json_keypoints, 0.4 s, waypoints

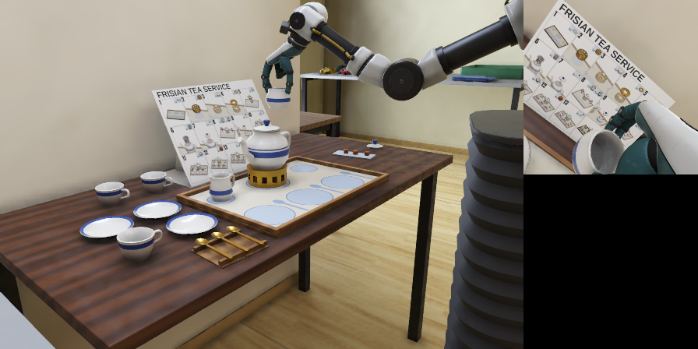R 679 -289 258, 0 0 -100, 96 -27 0, 52, tips 16 13 125, 24 80 125, 6 80 125, -10 43 56, -22 42 51. Base. Camera 221 934 396, 37 -88 -30, -92 -38 -2
{"arm": {"points": [678.9, -289.1, 378.0, 644.2, -279.3, 258.0, 713.3, -298.8, 257.9], "thumb": [16.3, 13.1, 124.6], "index": [23.9, 80.1, 125.3], "middle": [5.6, 79.8, 125.5], "ring": [-10.0, 43.1, 55.8], "little": [-22.0, 42.1, 50.7]}, "base": [0.0, 0.0, 0.000]}

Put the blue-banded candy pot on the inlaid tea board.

{"arm": {"points": [640.0, -303.3, 297.4, 612.8, -294.3, 177.4, 667.0, -311.8, 177.3], "thumb": [16.3, 37.1, 119.6], "index": [22.7, 66.9, 123.5], "middle": [6.3, 68.2, 122.4], "ring": [-10.1, 43.4, 55.7], "little": [-21.6, 42.1, 50.6]}, "base": [-0.1, 0.0, 0.000]}
